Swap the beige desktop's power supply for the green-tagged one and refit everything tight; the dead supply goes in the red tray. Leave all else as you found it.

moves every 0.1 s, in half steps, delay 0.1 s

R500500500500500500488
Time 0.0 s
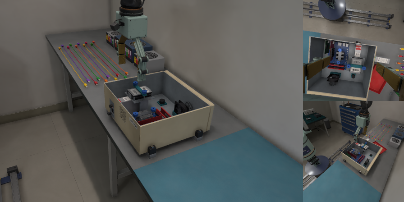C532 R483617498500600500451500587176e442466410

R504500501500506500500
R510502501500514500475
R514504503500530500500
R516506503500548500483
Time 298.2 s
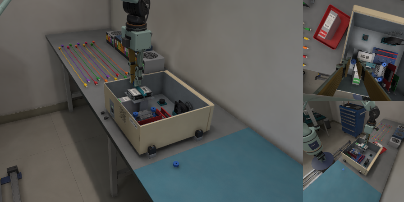C532 R487637521500600499563500423028e440477443

R500500500500538500500
R500500500500574500500
R500500500500582500500
R500500500500582500500
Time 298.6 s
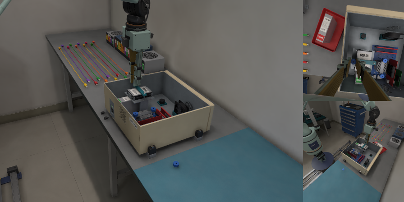C532 R487637521500600500540500408022e440477443

R500500500500580500491
R500500500500580500500
R501500498500580500500
R501500498501580498500
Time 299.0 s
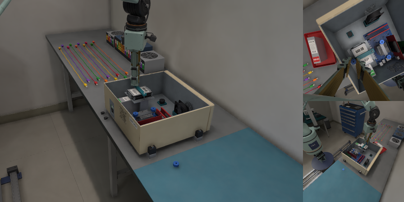C532 R487637521500600500481500402022e440477443

R501500498501580498500
R500500500500580500500
R501500498500580500500
R501500498500580500500
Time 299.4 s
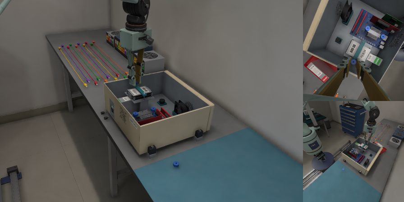C532 R487637521500600500428500430022e440477443

R501500498500580500500
R501500498500580500500
R501500498500580500500
R501500498500580500500
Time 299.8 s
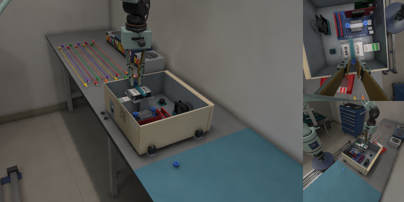C532 R487637521500600500401500484022e440477443

R501500498500580500500
R501500498500580500500
R499500497498574499500
R499500497498554499500
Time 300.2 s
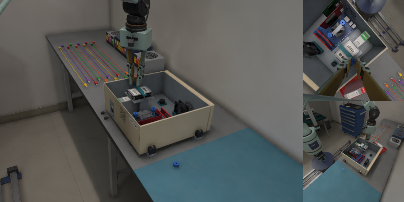C532 R487637521500600500409500542022e440477443

R499500497500534500500
R499500497500526500500
R499500497499526502500
R499500497499526502500
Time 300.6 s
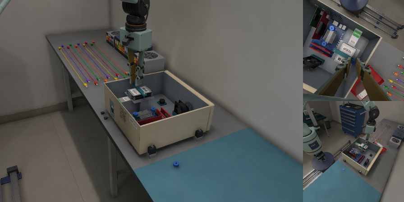C532 R487637521501600500425500566022e440476443

R499500497499526502500
R499500497500526500500
R499500497498530499500
R498500499498548499500
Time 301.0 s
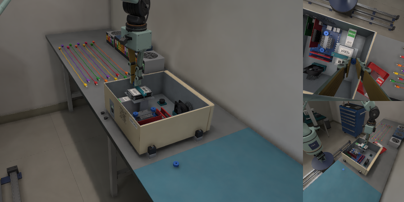C532 R487637521500600500440500580022e440477443

R498500499499566502500
R499500497500576500500
R499500497500580500500
R498500499500580500500
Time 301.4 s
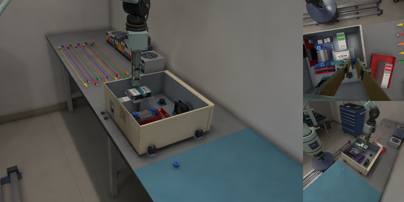C532 R487637521501600500485500599022e440477443

R498500499499580502500
R498500499499580502500
R500500500500580500500
R498500499500580500500
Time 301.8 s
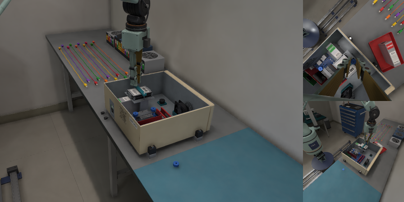C532 R487637521500600500545500589022e440477443

R498500499500580500500
R500500500500580500500
R500500500500580500500
R500500500500580500500
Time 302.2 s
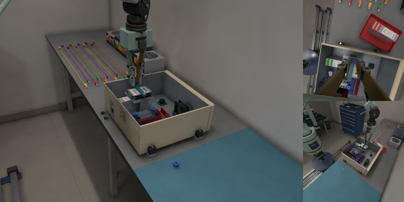C532 R487637521500600499588500548022e440477443

R500500500500580500500
R500500500500580500500
R500500500501580498500
R500500500501572498500
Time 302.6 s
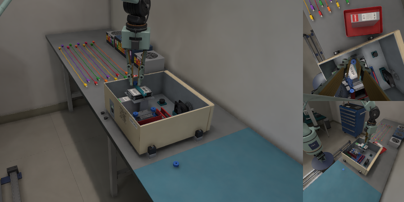C532 R487637521500600499599500490022e440477443

R500500500500542500500
R500500500500514500500
hold
hold
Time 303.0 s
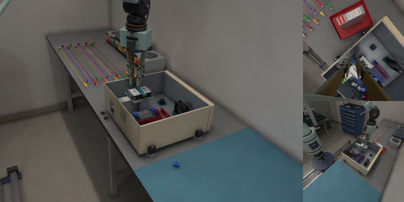C532 R487637521500600500593500464022e440477443

R500500500500466500510
R500500500500432500506
R500500500500420500500
R500500500500420500500
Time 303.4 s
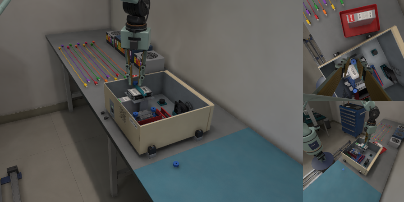C532 R487637520500600500600500495029e440477443

R500500500500420500500
R500500500500420500500
R500500500500420500500
R500500500500420500500
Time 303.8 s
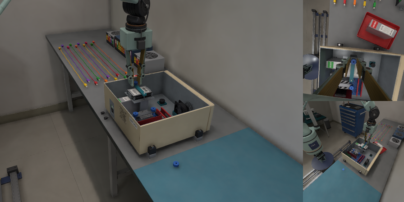C532 R487637520500600500585500553028e440477443

R500500500500420500500
R500500500500420500500
R500498500500420500500
R500500500500420500500
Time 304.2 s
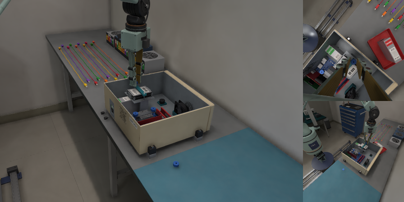C532 R487637520500600500540500592028e440477443

R500500500500420500500
R500500500498420499500
R500500500498420499500
R500500500500420500500
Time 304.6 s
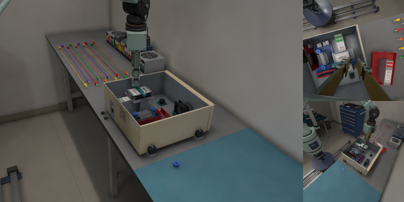C532 R487637520500600500480500598028e440477443

R500500500499420502500
R500500500499420502500
R500500500500420500500
R501500498500420500500
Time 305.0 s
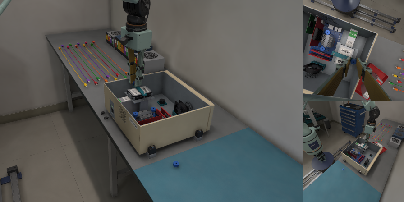C532 R487637521500600499428500570028e440477443

R500498500500420500500
R502502501500420500500
R500500500500420500500
R500500500500420500500
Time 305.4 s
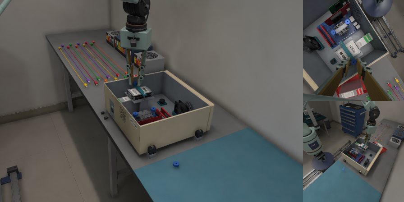C532 R487637520500600500401500516028e440477443

R500500500500420500500
R500500500500420500500
R500500500500420500500
R500500500500420500500
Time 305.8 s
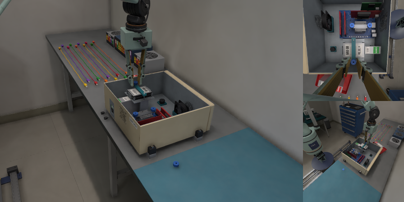C532 R487637520500600500410500457028e440477443

R500500500500420500500
R500500500500420500500
R500500500500422500500
R500500500500420500500
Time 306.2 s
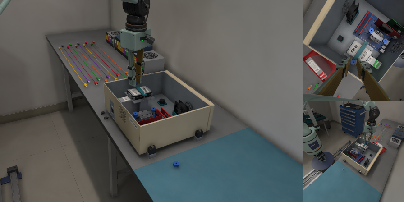C532 R487637520500600500450500413028e440477443

R500500500500420500500
R500500500500420500500
R500500500500420500500
R500500500500420500500
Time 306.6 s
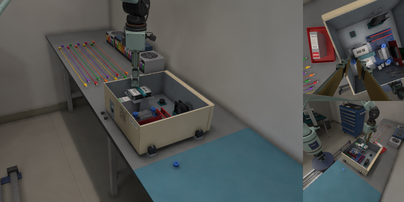C532 R487637520500600500509500400028e440477443

R500500500499420502500
R500500500499420502500
R500500500500426500489
R500500500500474500500
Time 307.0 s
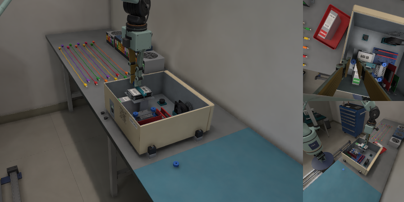C532 R487637520500600500563500423028e440477443

R500500500500538500500
R500500500500574500500
R500500500501582498500
R500500500500582500491
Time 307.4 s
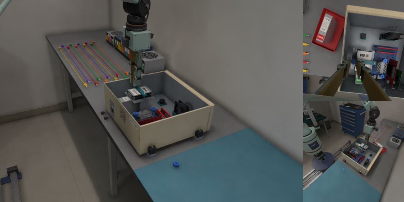C532 R487637521500600500540500408022e440477443

R500500500500580500500
R500500500500580500500
R500500500500580500500
R501500498500580500500
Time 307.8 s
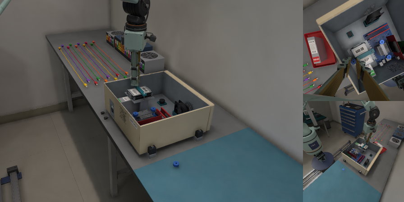C532 R487637521500600500481500402022e440477443

R501500498500580500500
R501500498500582500500
R501500498500580500500
R501500498500580500500
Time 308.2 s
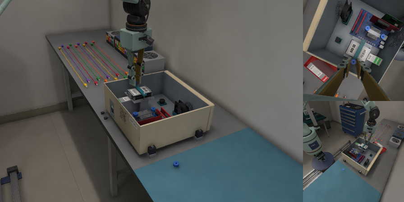C532 R487637521500600500428500431022e440477443

R501500498498580499500
R501500498498580499500
R501500498500580500500
R501500498500580500500
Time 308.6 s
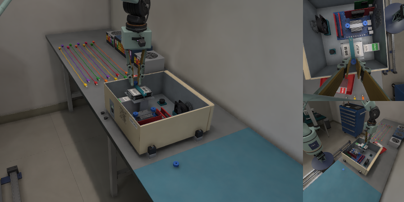C532 R487637521500600500401500484022e440477444

R499500497500580500500
R499500497498580499500
R499500497498580499500
R499500497498580499500
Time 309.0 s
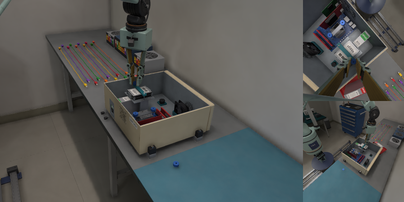C532 R487637521500600500410500543022e440477443

R499500497500580500500
R499500497500580500500
R499500497500580500500
R498500499499580502500
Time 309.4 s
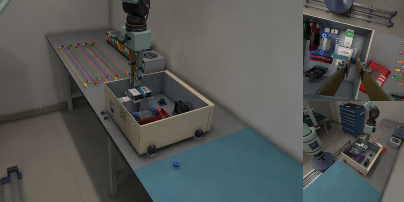C532 R487637521500600500450500587022e440477443

R498500499499580502500
R498500499500580500500
R498500499500580500500
R498500499500580500500
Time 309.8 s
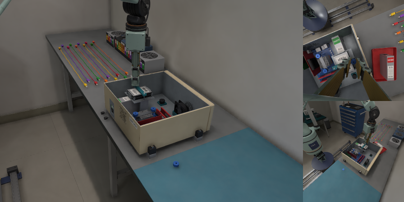C532 R487637521500600500509500600022e440477443

R500500500499580502500
R498500499500580500500
R500500500500580500500
R498500499500578500500
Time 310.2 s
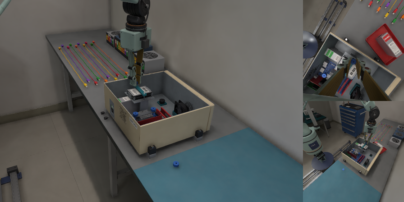C532 R487637521500600500564500577022e440477443

R500500500500580500500
R500500500500580500500
R500500500500580500500
R500500500500580500500
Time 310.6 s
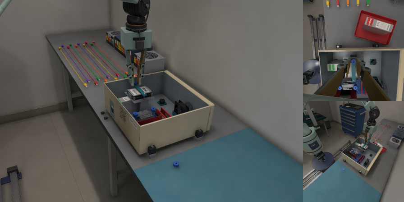C532 R487637521500600499596500527022e440477444

R500500500500580500500
R500500500501580498500
R500500500501558498500
R500500500500526500500
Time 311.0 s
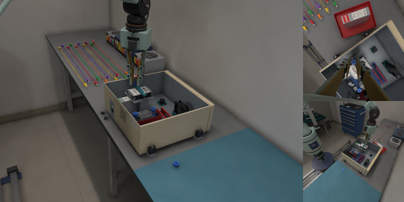C532 R487637521500600500595500469022e440477443

hold
hold
R500500500500466500510
R500500500500430500506
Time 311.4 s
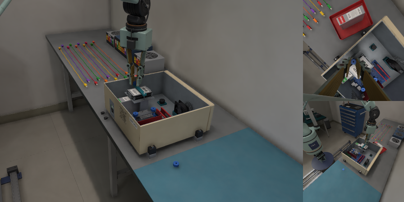C532 R487637521500600499594500466022e440477444

R500500500500416500500
R500500500500418500500
R500500500500418500500
R500500500500416500500
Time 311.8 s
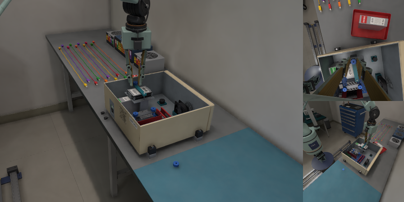C532 R487637521500600499596500526028e440477444

R500500500500416500500
R500500500500418500500
R500500500499418502500
R500500500499418502500
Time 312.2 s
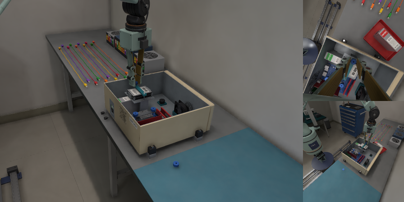C532 R487637520500600500563500578028e440477443

R500500500500418500500
R500500500500418500500
R500500500500418500500
R500500500500418500500
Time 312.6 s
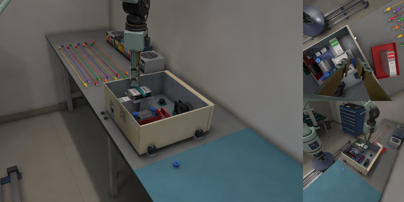C532 R487637521500600500505500600028e440477443

R500500500500418500500
R500500500500418500500
R500500500499418502500
R500498500500418500500
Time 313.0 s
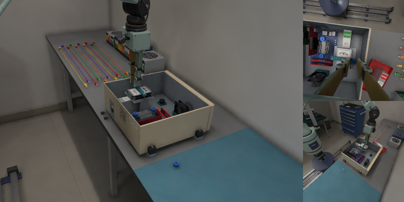C532 R487637521500600500446500584028e440477443

R500500500500418500500
R498502499500418500500
R500500500500418500500
R500500500500418500500
